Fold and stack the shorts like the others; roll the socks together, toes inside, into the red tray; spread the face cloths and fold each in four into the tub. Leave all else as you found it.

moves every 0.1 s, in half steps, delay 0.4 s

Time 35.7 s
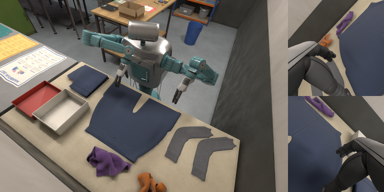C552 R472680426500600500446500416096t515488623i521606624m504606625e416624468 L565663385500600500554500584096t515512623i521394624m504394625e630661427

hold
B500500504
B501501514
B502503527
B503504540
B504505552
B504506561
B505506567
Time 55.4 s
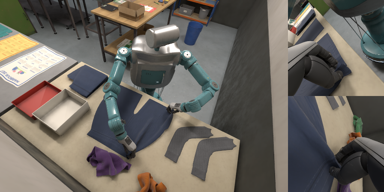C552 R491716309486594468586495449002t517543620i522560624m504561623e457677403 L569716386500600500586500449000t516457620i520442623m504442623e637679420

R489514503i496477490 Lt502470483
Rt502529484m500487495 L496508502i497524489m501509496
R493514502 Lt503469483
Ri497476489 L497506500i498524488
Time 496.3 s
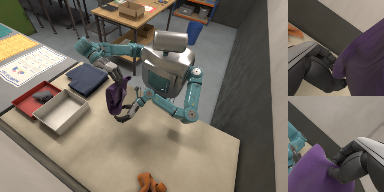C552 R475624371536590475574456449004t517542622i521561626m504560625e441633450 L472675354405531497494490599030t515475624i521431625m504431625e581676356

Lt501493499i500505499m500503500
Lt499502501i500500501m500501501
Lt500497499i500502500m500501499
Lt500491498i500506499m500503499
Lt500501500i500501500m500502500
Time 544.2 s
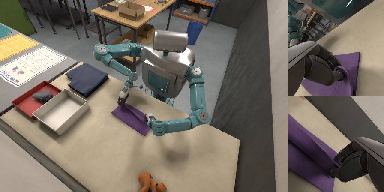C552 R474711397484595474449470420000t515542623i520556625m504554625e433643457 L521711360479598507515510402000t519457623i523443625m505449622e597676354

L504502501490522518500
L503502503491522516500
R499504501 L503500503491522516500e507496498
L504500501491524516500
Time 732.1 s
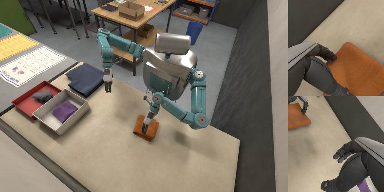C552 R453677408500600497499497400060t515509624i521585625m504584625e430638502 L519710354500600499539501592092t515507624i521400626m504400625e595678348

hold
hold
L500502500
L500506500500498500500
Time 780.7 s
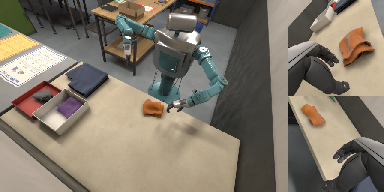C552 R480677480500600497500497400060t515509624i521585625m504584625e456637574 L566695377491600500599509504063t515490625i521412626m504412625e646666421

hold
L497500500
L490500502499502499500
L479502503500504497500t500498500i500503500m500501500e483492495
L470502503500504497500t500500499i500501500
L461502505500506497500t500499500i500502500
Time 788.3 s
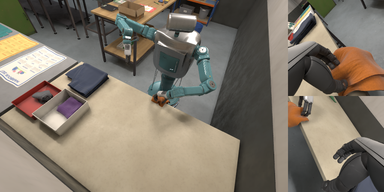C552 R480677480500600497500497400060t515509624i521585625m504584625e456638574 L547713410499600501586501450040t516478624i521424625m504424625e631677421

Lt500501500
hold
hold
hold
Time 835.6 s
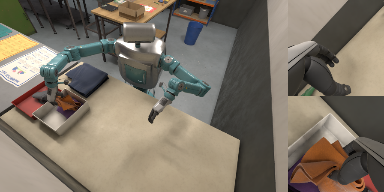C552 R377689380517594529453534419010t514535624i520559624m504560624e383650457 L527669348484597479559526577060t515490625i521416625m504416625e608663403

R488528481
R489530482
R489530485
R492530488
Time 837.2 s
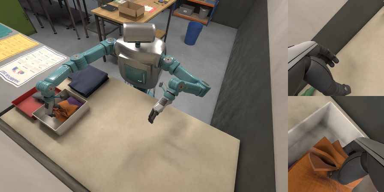C552 R371705371519593532454537420010t515535624i521559625m504561624e397656443 L526669348484597479559526577060t515490625i521416625m504416625e608663403

R498504496t501504498i500499499m499500500
R500502497t501497500i500503501m500502501
R497500497496500502500t501491500i500507500m500506500
R497500495493500505500t501495500i500504500m500503500
R494502495488500508500t500491500i500508500m500508500
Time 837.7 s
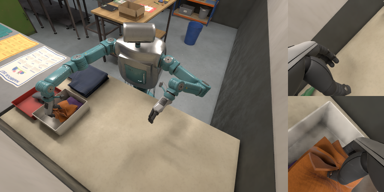C552 R371706371519593532454538420010t515535624i521560625m504561624e399655441 L527669348484597479559526577060t515490625i521416625m504416625e608663403

R495500493484500509500t500495500i500505500m500503500
R495500493481500510500t500491500i500507500m500505500e454506542
R495498493481500510500t500497500i500502500m500502500
R497498492479500511500m500503500
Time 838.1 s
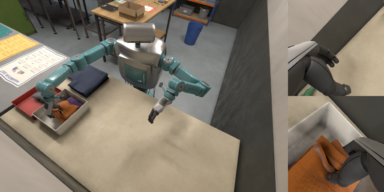C552 R370706370517594530453535419023t515528624i521566625m504566625e397656443 L526669348484597479559526577060t515490625i521416625m504416625e608663403

R494498492479500511500
R494496492481500510500
R497492495484500509500
R498486496486500509500
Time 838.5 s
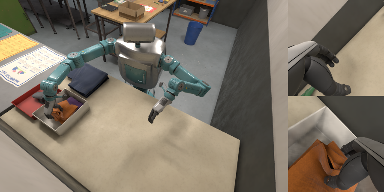C552 R369706368510598518451521415037t515520624i521573625m504571625e388658451 L526669348484597479559526577060t515490625i521416625m504416625e608663403

R499478499488500508500i500501500m500501500
R499470499489500506500
R501462499490500505500t500497500i500503500m500503500
R501456501493500502500i500503500m500503500
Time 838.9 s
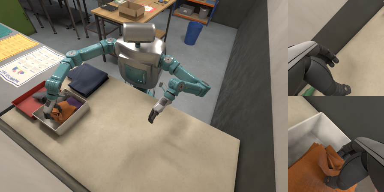C552 R368705365501600503450503413037t515521624i521572625m504573625e382659459 L527669348484597479559526577060t515490625i521416625m504416625e608663403

R503450505496500502500
R506444511496500502500t500495500i500504500m500504500
R511440515496500502500t500497500i500502500m500502500e490472518
R514440523t500494500i500506500m500506500
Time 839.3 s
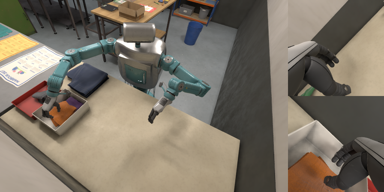C552 R367699365497600496450495414038t515521624i521574625m504574625e380658461 L527669348484597479559526577060t515490625i521416625m504416625e608663403

R517446526
R511466518
R505488507t500498500
hold
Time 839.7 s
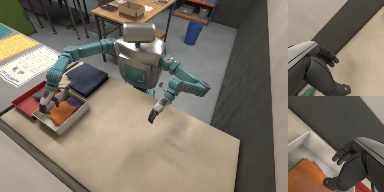C552 R369688367496600492450491414047t515516624i521578625m504578625e379654464 L527669348484597479559526577060t515490625i521416625m504416625e608663403

hold
B500501500
B500506498
B499515496
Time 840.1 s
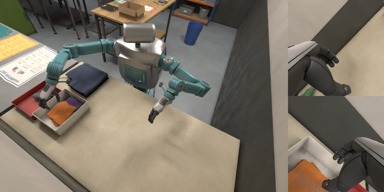C552 R371680370496600492450491414055t515512624i521582625m504582625e377650466 L527669348484597479559526577060t515490625i521416625m504416625e608663403

R501498499 B499526493
B500536490
B500545487
B500553485
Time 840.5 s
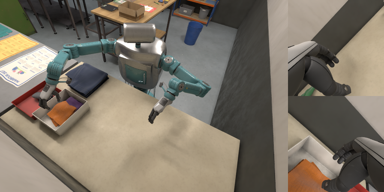C552 R373680370496600492449491414056t515511624i521582625m504582625e380650466 L528669347484597479559526576060t515490625i521416625m504416625e610663401

B500559483
B500563482
B500565481
B500566481
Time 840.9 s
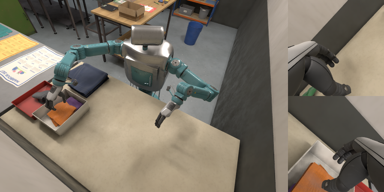C552 R383680369496600492447491416056t515511624i521582625m504582625e391650464 L538669341484597480562526574060t515490625i521416625m504416625e619663394

B500564482
B500561483
B500556484
B500550485
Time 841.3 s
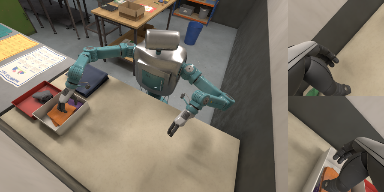C552 R402680365495600493442491419056t515511624i521582625m504582625e414650460 L554669328482597481566526571060t515490625i521416625m504416625e638663377

B500543488
B499534491
B499523493
B500512496
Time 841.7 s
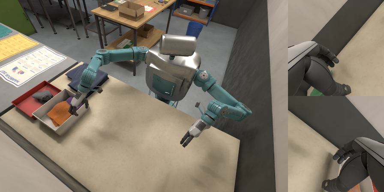C552 R419680360495600493438491422056t515511624i521582625m504582625e436650455 L569669316481597482569526567060t515490625i521416625m504416625e656663360

hold
hold
hold
hold
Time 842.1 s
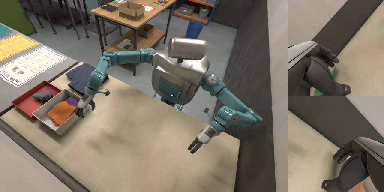C552 R428680358494600493436491424056t515511624i521582625m504582625e450650451 L577669309481597482571526565060t515490625i521416625m504416625e666663349

hold
hold
L501502493499496501500
L502504486499492501500t500499500i500501500
L505508473496486502500
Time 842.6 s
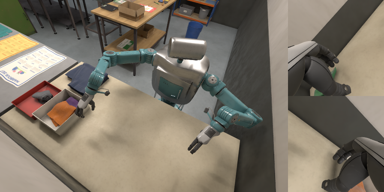C552 R427680358495600493436491424056t515511624i521582625m504582625e450650451 L577669309481597482571526565060t515490625i521416625m504416625e666663349

L509512460493480505500
L511518451492474506500m500501500
L514520445489470506500
L514522443489468506500
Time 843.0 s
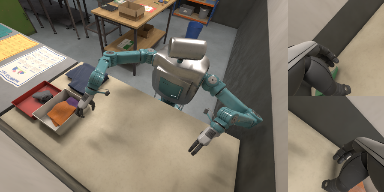C552 R427680358495600493436491424056t515511624i521582625m504582625e450650451 L577670307481596481568527568059t515490625i521416625m504416625e666663349

L516526442489468506500
L518528444489468506500t500495500i500503500m500502500
L518528447489470506500t500498500i500502500
L521530446488474505500t500495500i500504500m500502500
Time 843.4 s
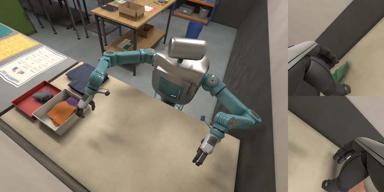C552 R427680358495600493436491424056t515511624i521582625m504582625e450650451 L580673296482594471552534578058t515490625i521417625m504416625e666665349

L522534448486478504500t499500500i500501500
L524536449487482502500m500501500
L523536450487482502500t500501500
L524538452487482502500m500501500
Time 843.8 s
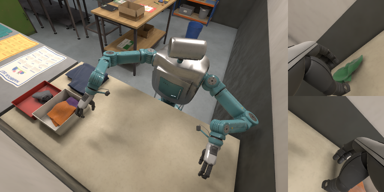C552 R427680358495600493436491424056t515511624i521582625m504582625e450650451 L584679283485590460532543585054t515487625i521419625m504418625e664669348

L524540455487484502500
L523538459487486502500t500496500i500503500m500502500
L521534465490486502500t500500499i500501500m500501500
L516524476493490502500t500499500e496508499
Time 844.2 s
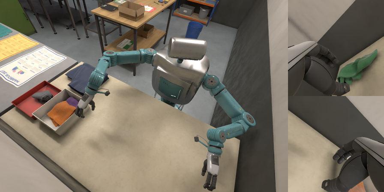C552 R427680358495600493436491424056t515511624i521582625m504582625e450650451 L589687272489586450519551584052t515487625i521420625m504419625e663673349

L509514487496494502500t500501500
L505504494
hold
hold
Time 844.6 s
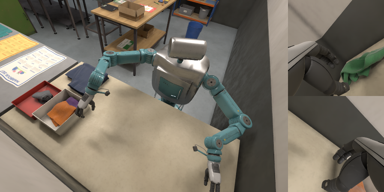C552 R427680358495600493436491424056t515511624i521582625m504582625e450650451 L594695263494582442509558581050t515486624i521421625m504420625e662678349

L501500499500498503500
L503500497500496506500t500499500i500501500m500501500
L507500495502490513500
L511500494503486518500
L514502491504482522500t500495500i500503500m500502500
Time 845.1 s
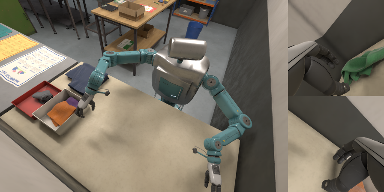C552 R427680358495600493436491424056t515511624i521582625m504582625e450650451 L594695262494581442508559581050t515486624i521421625m504420625e662678349

L514504491504480525500t500499500i500501500m500501500
L514504491504478525500t500495500i500503500m500502500
L512504489504478525500t500499500i500501500m500501500
L513504488505478528500t500500499
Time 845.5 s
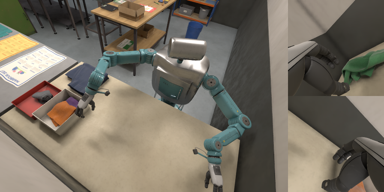C552 R427680358495600493436491424056t515511624i521582625m504582625e450650451 L595695261491581442498558581049t515485624i521421625m504421625e661679349

L512504489505480528500t500501500m500501500
L514506491504480525500
L514506491504478525500i500501500
L512506489505478528500t500499500m500501500
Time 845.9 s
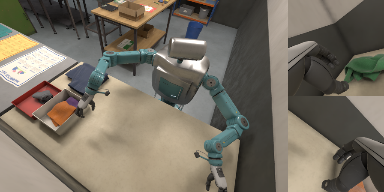C552 R427680358495600493436491424056t515511624i521582625m504582625e450650451 L598696259484581443475553581043t515482624i521424625m504423625e659681349

L512508487505478528500
L513510485504480525500t500495500i500503500m500502500e487504497
L513512482504480525500t500499500i500501500
L513512479503478527500t500496500i500503500
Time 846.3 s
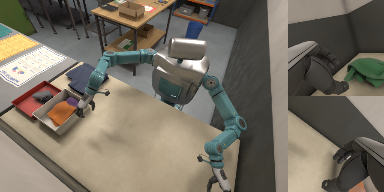C552 R427680358495600493436491424056t515511624i521582625m504582625e450650451 L601697257477579443453542577044t515483624i521424625m504424625e657684348

L511516478505478528500t500501500i500499500
L510520477506480527500i500499500
L508520475504480525500t500501500i500499500
L506518476503480524500
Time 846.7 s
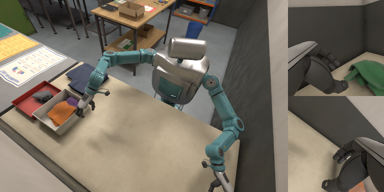C552 R427680358495600493436491424056t515511624i521582625m504582625e450650451 L603699254471576441434528570039t515480624i521426625m504425625e654685348

L506516478503484521500i500501500
L503512484502488513500
L502508491501492508500
L501504496
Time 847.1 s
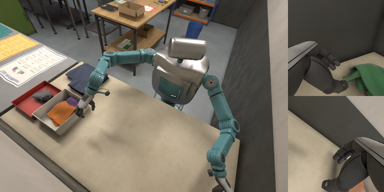C552 R427680358495600493436491424056t515511624i521582625m504582625e450650451 L605703248465571439419509558039t515480624i521426625m504426625e647689346

L501502499
hold
hold
L495508493503500500500t500499500m500501500
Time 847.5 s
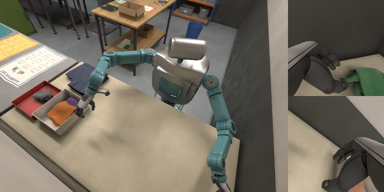C552 R427680358495600493436491424056t515511624i521582625m504582625e450650451 L606705245463568437414501551039t515480624i521427625m504426625e644690346

L489518485t500498500i500502500m500502500
L486522480t500495499i500504499
L488520481t500498500i500502500m500502500
L489520482t500496500i500502500
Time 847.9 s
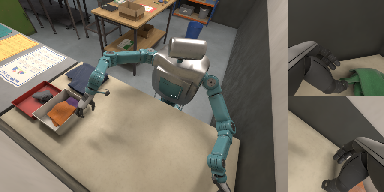C552 R427680358495600493436491424056t515511624i521582625m504582625e450650451 L606705245463568437414500551039t515480624i521427625m504426625e644690346

L488518484t501491498i500505499m500503499
L491514486t500501500i500499500m499500500
L495510490t500495499i500504499m500503499
L498504496t499503501i500499501m500501500
